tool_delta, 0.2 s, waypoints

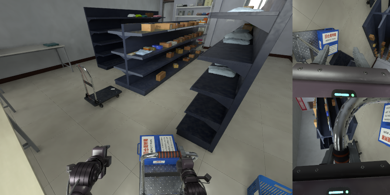R 196 628 374, 0 18 98, 1 98 -18, 32. L -192 552 312, 0 70 71, 0 -71 70, 60. Base. Head 0 34. Camera 1424, 0 57 82, 100 0 0

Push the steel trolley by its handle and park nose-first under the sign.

R497500500500499500468 L500500499 B548488511 E500501
